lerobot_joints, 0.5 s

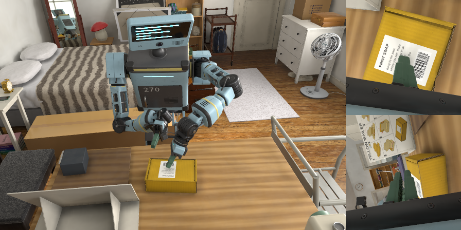R joints 50 1 -63 110 -53 -92 149, 505 -13 919, 95 -23 -21, -22 0 -98, 6. L joints 124 25 -114 81 106 -42 -40, 625 68 896, 24 -43 -87, -97 -7 -24, 0. Torso joints 409. Base. Camera 1563 139 1767, -84 -4 -54, -3 100 -3
{"right_j1.pos": 50.4, "right_j2.pos": 1.1, "right_j3.pos": -62.5, "right_j4.pos": 109.8, "right_j5.pos": -52.6, "right_j6.pos": -92.4, "right_j7.pos": 149.1, "right_grip.pos": 6, "left_j1.pos": 124.1, "left_j2.pos": 25.5, "left_j3.pos": -113.7, "left_j4.pos": 81.1, "left_j5.pos": 106.2, "left_j6.pos": -42.2, "left_j7.pos": -39.8, "left_grip.pos": 0, "t1.pos": 409.1, "forward.pos": 0.0, "left.pos": 0.0, "turn_left.pos": 0.0}

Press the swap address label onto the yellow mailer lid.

{"right_j1.pos": 49.0, "right_j2.pos": 4.3, "right_j3.pos": -61.2, "right_j4.pos": 115.1, "right_j5.pos": -52.4, "right_j6.pos": -92.7, "right_j7.pos": 146.9, "right_grip.pos": 7, "left_j1.pos": 124.5, "left_j2.pos": 26.1, "left_j3.pos": -113.6, "left_j4.pos": 82.8, "left_j5.pos": 105.4, "left_j6.pos": -42.4, "left_j7.pos": -38.4, "left_grip.pos": 0, "t1.pos": 408.7, "forward.pos": 0.0, "left.pos": 0.0, "turn_left.pos": 0.0}
